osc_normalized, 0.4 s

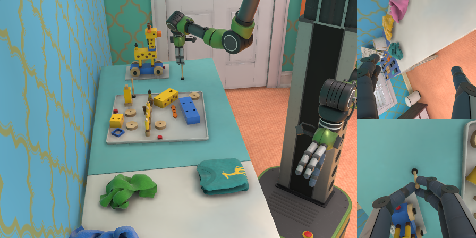R -7 -683 99, 6 8 -99, 85 52 9, 0, tips 0 -9 145, 12 8 147, -12 3 146. L 600 221 247, 75 0 -66, -66 0 -75, 126, tips 0 75 145, 12 -74 147, -12 -74 147. Base. Camera 1478 479 1029, -65 -52 -56, -61 79 -4

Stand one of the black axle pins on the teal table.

[0.000, 0.005, 0.046, 0.000, 0.000, 0.000, 0.93, 0.000, -0.042, 0.008, 0.000, 0.056, 0.010, 0.000, 0.028, 0.001, 0.000, 0.000, 0.000, 0.000, 0.000, 0.000, -1.00, 0.000, 0.000, 0.000, 0.000, 0.000, 0.000, 0.000, 0.000, 0.000, 0.000, 0.000, 0.000]
